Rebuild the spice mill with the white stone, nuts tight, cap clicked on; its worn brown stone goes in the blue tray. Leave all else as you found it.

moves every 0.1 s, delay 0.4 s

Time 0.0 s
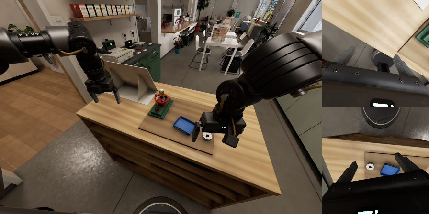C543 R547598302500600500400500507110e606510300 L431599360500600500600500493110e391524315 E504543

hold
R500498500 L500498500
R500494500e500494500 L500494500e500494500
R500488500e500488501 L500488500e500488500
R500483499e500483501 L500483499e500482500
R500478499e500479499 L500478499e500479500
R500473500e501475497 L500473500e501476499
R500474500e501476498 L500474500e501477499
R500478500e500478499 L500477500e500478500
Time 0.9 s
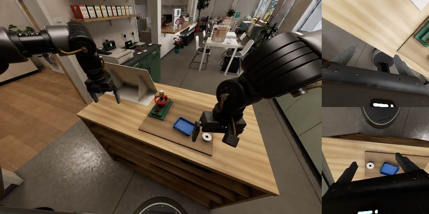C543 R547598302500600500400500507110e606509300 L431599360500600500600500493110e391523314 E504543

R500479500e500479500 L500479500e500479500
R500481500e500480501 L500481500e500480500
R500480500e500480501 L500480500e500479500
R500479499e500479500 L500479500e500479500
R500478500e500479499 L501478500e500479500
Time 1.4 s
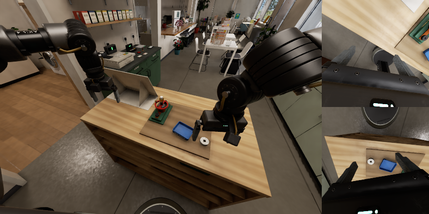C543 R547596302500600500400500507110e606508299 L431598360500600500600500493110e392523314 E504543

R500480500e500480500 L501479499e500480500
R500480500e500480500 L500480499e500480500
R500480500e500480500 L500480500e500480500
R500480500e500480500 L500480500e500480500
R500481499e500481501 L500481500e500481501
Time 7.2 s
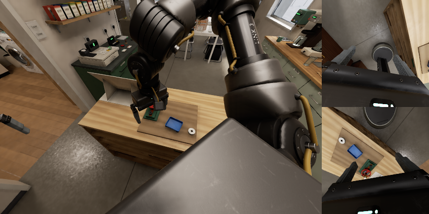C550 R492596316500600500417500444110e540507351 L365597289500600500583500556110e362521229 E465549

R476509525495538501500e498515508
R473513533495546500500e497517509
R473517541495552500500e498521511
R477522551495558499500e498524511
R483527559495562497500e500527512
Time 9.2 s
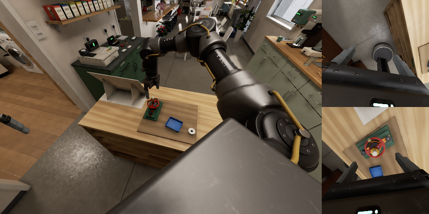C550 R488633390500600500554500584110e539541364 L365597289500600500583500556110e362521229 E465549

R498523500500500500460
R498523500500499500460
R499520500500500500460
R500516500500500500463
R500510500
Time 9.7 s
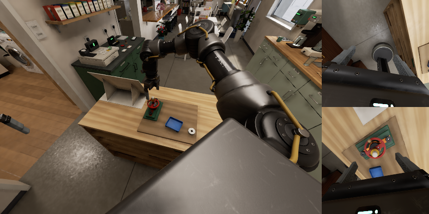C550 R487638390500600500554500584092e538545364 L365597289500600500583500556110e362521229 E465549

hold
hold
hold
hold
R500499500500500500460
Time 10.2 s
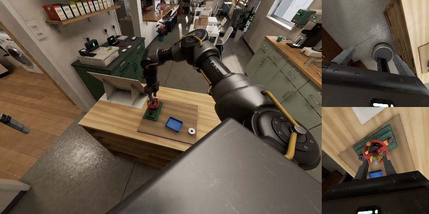C550 R487646390500600500553500585040e536550365 L365597289500600500583500556110e362521229 E465549

hold
hold
hold
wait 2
R500499499
R500491499
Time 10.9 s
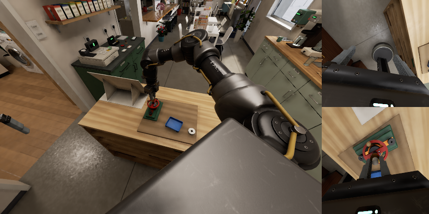C550 R487645390500600500553500585017e536550365 L365597289500600500583500556110e362521229 E465549

R500481499500501500500
R500468498500507500500
R500460495500513500500e505474497
R498457490500517500500
R495459484500518500500e504473495
R492469476499517500500e501475494
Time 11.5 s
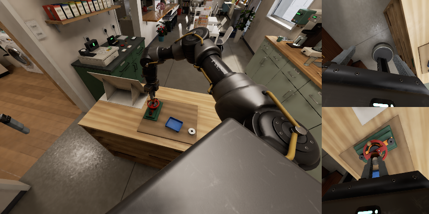C550 R487638389500600500557500582017e538545364 L365597289500600500583500556110e363521229 E465549

R490482468499516500500
R488500461499516500500e495495498
R488515460500517500500e490501499
R489526462500518500500e488511501
R489531466499518500500e485519502
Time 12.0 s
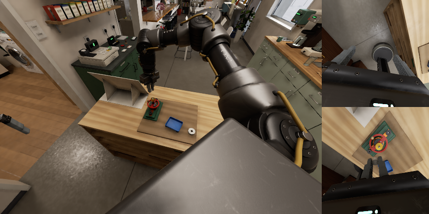C550 R483620379500600500579500561017e539532362 L365597289500600500583500556110e362521229 E465549

R490536470499519500500
R492539473500518500500
R493542476500518500500
R493542479500518501500
R494543482500518501500
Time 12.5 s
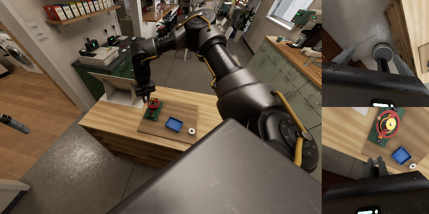C550 R478631361500600500594500535017e533539362 L365597289500600500583500556110e362521229 E465549

R496544485500518500500
R497543488500517500500
R498541491500516500500
R498535494500513500500
R499531496501511500500
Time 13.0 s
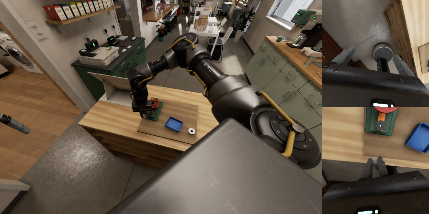C550 R474657349500600500600500499017e525558362 L365597289500600500583500556110e362521229 E465549

R500526498501510501500
R500522499500508501500
R500517499500505500500
R500512499
R500506500
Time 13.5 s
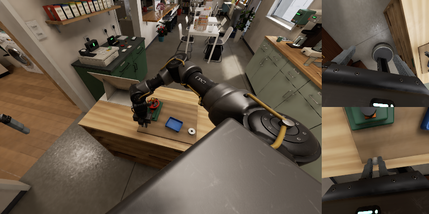C550 R473675346500600500597500475017e522573360 L365597289500600500583500556110e363521229 E465549

hold
hold
hold
R500501500500500500533
hold
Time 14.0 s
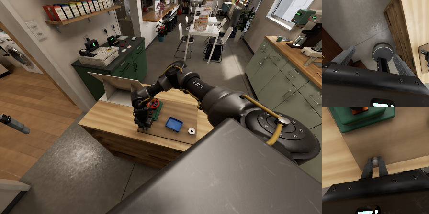C550 R473681346500600500596500470017e522577359 L365597289500600500583500556110e362521229 E465549

hold
hold
hold
hold
R500499500
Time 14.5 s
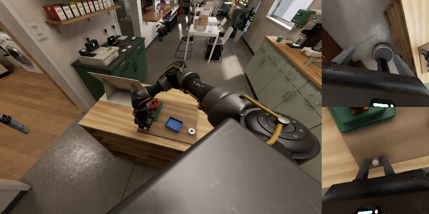C550 R473681346500600500595500470050e522577359 L365597289500600500583500556110e363521229 E465549

R500492500
R501482501500501500500
R502471507500505500500
R505464515500510500500
R507461524500513500500
R510463530499515500500
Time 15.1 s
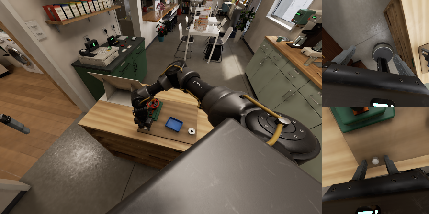C550 R473677346500600500595500470050e522575360 L365597289500600500583500556110e363521229 E465549

R511465535499515500500
R512468537500515500500e518476505
R512470538500514500500
R512473538500514499500
R512477537500514500500e508480500
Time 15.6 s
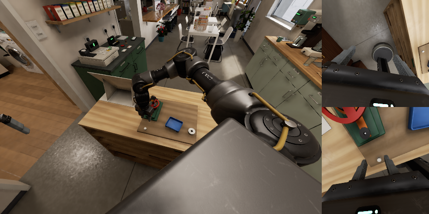C550 R477658359500600500586500449050e532562364 L365597289500600500583500556110e362521229 E465549

R511481536500513500500e506480500
R511487534500511500500e504489500
R509493530501509500500e501495500
R507505521501507499500
R504511515500506500500
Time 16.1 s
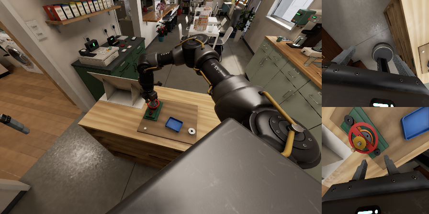C550 R484644379500600499570500428050e538551365 L365596289500600500583500556110e363521229 E465549

R502517507500504500500
R501517503
R500511500
hold
R500500499
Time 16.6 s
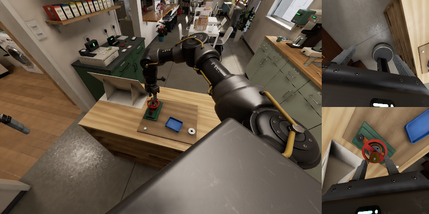C550 R487648390500600500560500420050e537553365 L365597289500600500583500556110e363521229 E465549

hold
R500500500500500500460
R500500500500500500460
R501500500500500500460
R501500499500500500460
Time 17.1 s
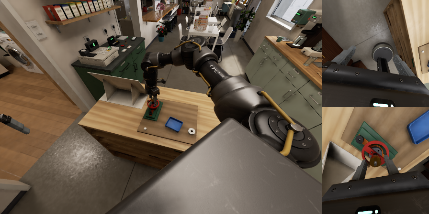C550 R487650390500600500560500420050e537555365 L365597289500600500583500556110e362521229 E465549

hold
hold
R500500500500496500500
R500499500500477500500
R500499500500456500500
R500499500500446500500
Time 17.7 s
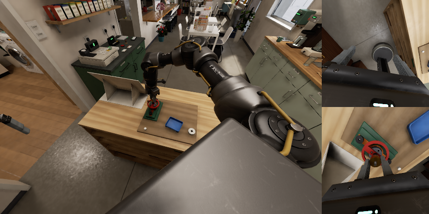C550 R487650390500600500560500420031e537555365 L365597289500600500583500556110e363521229 E465549

R501499500500445500500e494487498
R500499500500443500500e497491499
R500499500500443500500e500499500
R500499500500444500500
R500499500500444501500e501499500
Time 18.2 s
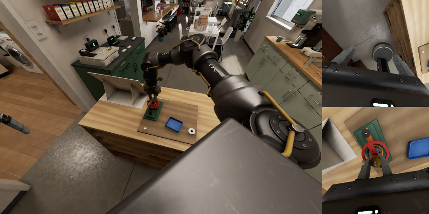C550 R487650390500600500595500470029e535551365 L365597289500600500583500556110e363521229 E465549

R500499500500444501500
R500499500500444500500e500499500
R500499500500444500500e503502501
R500499500500444501500
R500499500500444500500e500500500
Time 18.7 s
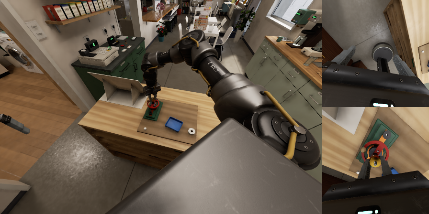C550 R487650390500600500574500568029e534550364 L365597289500600500583500556110e363521229 E465549

R500499500500445500500
R500499499500444500500e500501500
R500499499500444500500
R500499499500444500500
R500499499500447500500
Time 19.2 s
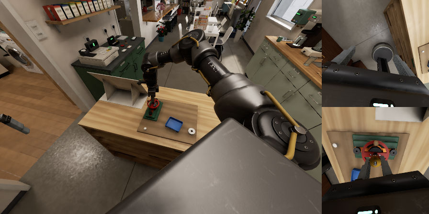C550 R487650390500600500479500598029e535550364 L365597289500600500583500556110e362521229 E465549

R500499499500467500500
hold
hold
hold
R500500499500500500521
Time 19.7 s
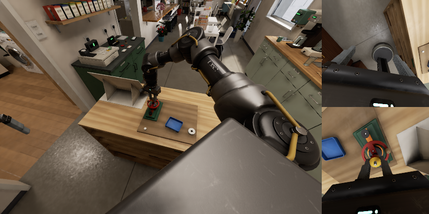C550 R487650390500600500407500537029e533547364 L365597289500600500583500556110e362521229 E465549

hold
hold
hold
hold
hold
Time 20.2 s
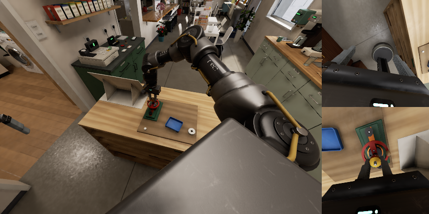C550 R487650390500600500406500533036e533547364 L365597289500600500583500556110e362521229 E465549

R500499500500504500500
R500499500500523500500
R500500500500543500500
R501500500500553500500
R500500500500556500500
R500500500500555500500
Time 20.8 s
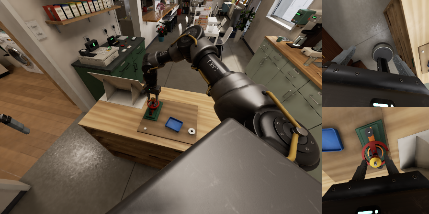C550 R487650390500600500408500539050e533548364 L365597289500600500583500556110e362521229 E465549

R500500500500556500500
R500500500500556500500
R500500500500556500500
R501500500500555500500
R501500500500555500500e502503500
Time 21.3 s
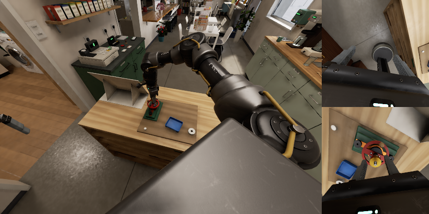C550 R487650390500600500481500598050e536554365 L365597289500600500583500556110e362521229 E465549

R500500499500556500500e500499501
R499499499500556500500e499497500
R500500499500556500500
R500500500500556500500e500499501
R501500500500556500500
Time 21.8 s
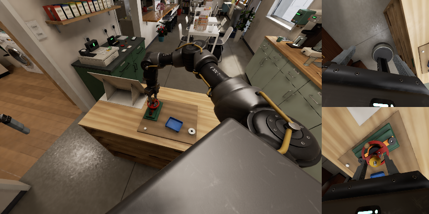C550 R487649390500600500574500567050e537557365 L365597289500600500583500556110e362521229 E465549

R500499500500555500500e500499501
R501501500500555500500e500500501
R500500500500555500500e499499501
R500500499500555500500e499499501
R499500500500556500500e498499501
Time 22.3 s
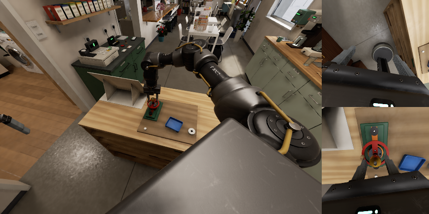C550 R487650390500600500595500470050e538558365 L365597289500600500583500556110e362521229 E465549

R500500500499556500500e499499501
R500499500499556500500
R500499500500555500500e500499500
R501500500500555500500
R500500500500555500500e499498501
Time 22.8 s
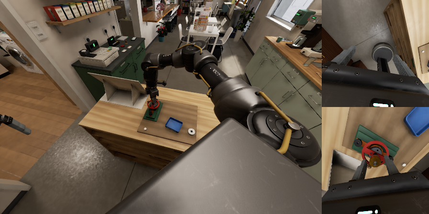C550 R487650390500600500513500401050e538558365 L365597289500600500583500556110e362521229 E465549

R501501499500556500500
R499499500500555500500
R501500500499552500500e502507500
R501500500500533500500
R500500500500512500500
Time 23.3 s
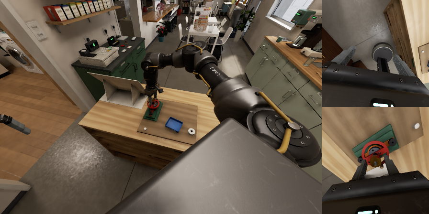C550 R487650390500600500429500429050e538558365 L365597289500600500583500556110e362521229 E465549

hold
hold
R500500499500500500460
R500500500500500500460
R500499500500500500460
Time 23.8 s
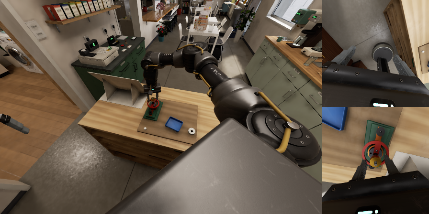C550 R487649390500600500402500482050e538560365 L365597289500600500583500556110e362521229 E465549

R500499500500500500464
hold
hold
R500499500500496500500
R500499499500477500500
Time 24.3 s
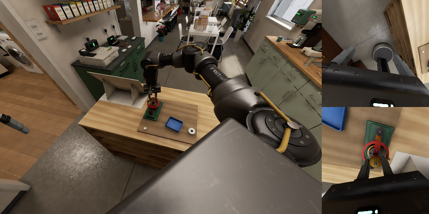C550 R487649390500600500402500482031e538560365 L365597289500600500583500556110e363521229 E465549

R500499499500457500500
R500499499500447500500
R500499500500444500500e497489500
R500499500500444500500
R500499500500445500500
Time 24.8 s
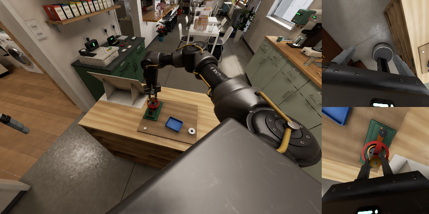C550 R487649390500600500412500452031e538559365 L365597289500600500583500556110e363521229 E465549

R500499500500445500500e496487499
R500499500500445500500
R500499500500445500500
R500499500500445500500
R500499500500445500500e500499500
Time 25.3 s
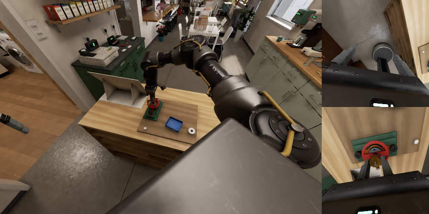C550 R487649390500600500507500400031e536553365 L365597289500600500583500556110e363521229 E465549

R500499500500445500500
R500499500500444500500e503501501
R500499500500444500500
R500499500500444500500e500499500
R500499500500444500500e500500500
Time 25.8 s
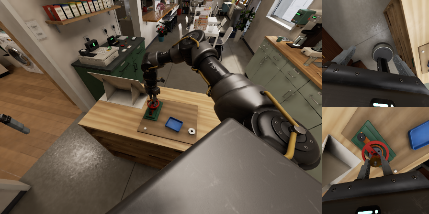C550 R487649390500600500584500445031e535550364 L365597289500600500583500556110e362521229 E465549

R500499500500444500500e501500500
R500499500500444500500e503501501
R500499500500445500500
R500499500500445500500e500498500
R500499500500445500500e503502501
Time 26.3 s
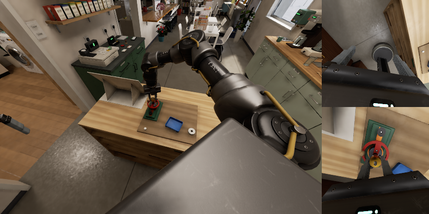C550 R487649390500600500585500553031e535550364 L365597289500600500583500556110e362521229 E465549

R500499500500445500500
R500499500500444500500e501498500
R500499500500444500500e500500500
R500499500500444500500
R500499499500445500500e498493499
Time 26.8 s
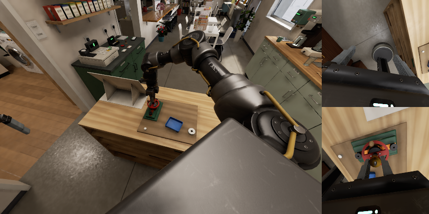C550 R487650390500600500499500600031e535550364 L365597289500600500583500556110e362521229 E465549

R500499499500445500500
R500499499500449500500
R500499499500468500500
R500499499500487500500
hold
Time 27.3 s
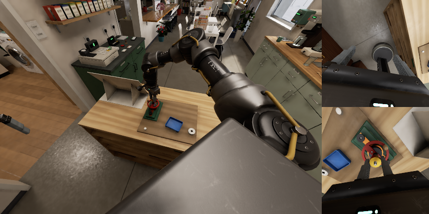C550 R487649390500600500414500552031e534548364 L365597289500600500583500556110e362521229 E465549

hold
R500500499500500500519
hold
hold
hold
hold
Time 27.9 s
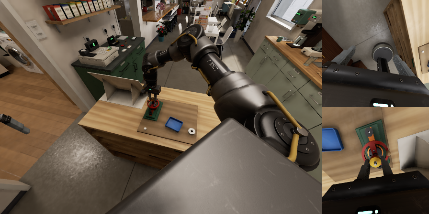C550 R487649390500600500406500533031e533546363 L365597289500600500583500556110e362521229 E465549

hold
R501499501500504500500
R501499500500523500500
R500500500500544500500
R500501500500554500500
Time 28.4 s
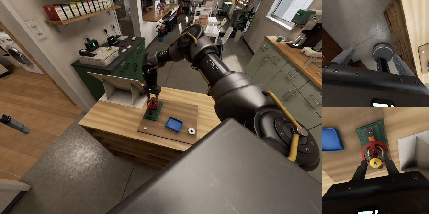C550 R487649390500600500406500533050e533546364 L365597289500600500583500556110e363521229 E465549

R500500500500555500500
R500500500500556500500
R500500500500556500500
R500500500500555500500
R500500500500554500500
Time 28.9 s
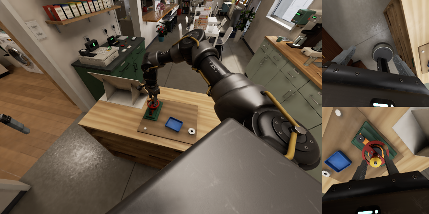C550 R487649390500600500463500593050e535551364 L365597289500600500583500556110e362521229 E465549

R500499500500555500500
R501500500500555500500e502503500
R500500500500555500500
R500500499500555500500e500498500
R500500499500556500500
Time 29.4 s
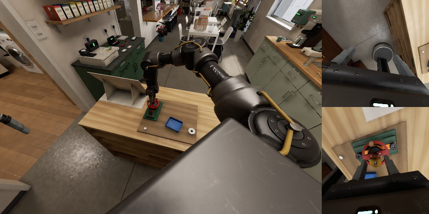C550 R487649390500600500551500586050e538557365 L365597289500600500583500556110e362521229 E465549

R499499500500556500500e499498500
R500500500500555500500e499498500
R500500500500555500500e499498500
R501500500500556500500
R500500500500555500500e500501501
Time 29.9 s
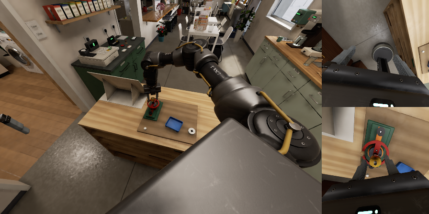C550 R487649390500600500599500490050e538557365 L365597289500600500583500556110e363521229 E465549

R500500499499555500500e499498501
R500499499499555500500e499497500
R501499500500556500500e500499501
R500500500500556500500e499501500 Le500500500
R500500500500556500500e500501501
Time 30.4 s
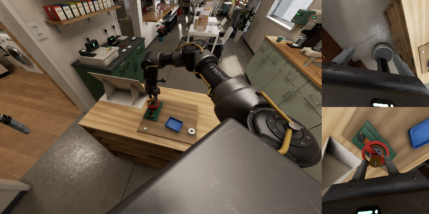C550 R487649390500600500543500410050e538557365 L365597289500600500583500556110e362521229 E465549

R500501499500556500500e501503501
R500498501500556500500e500498500
R501500500499555500500
R500499500500556500500e501506500
R500501499500551500500
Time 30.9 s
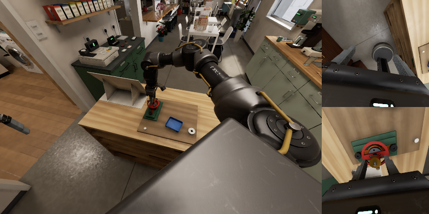C550 R487649390500600500453500412050e538557365 L365597289500600500583500556110e363521229 E465549

R500500500500532500500
R500500500500512500500
hold
hold
R500500500500500500460
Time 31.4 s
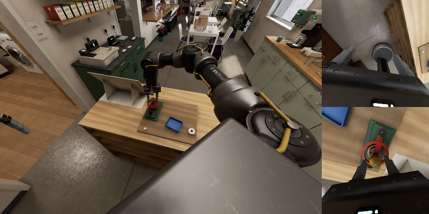C550 R487649390500600500402500481050e538561365 L365597289500600500583500556110e362521229 E465549

R500500500500500500460
R500500500500500500460
R500500500500500500463
hold
hold
R500500500500496500500
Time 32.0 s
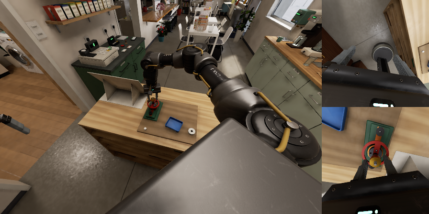C550 R487649390500600500402500483031e538561365 L365597289500600500583500556110e362521229 E465549

R500500500500477500500
R500500500500456500500e497488500
R500500500500446500500
R500500500500445500500
R500500500500445500500
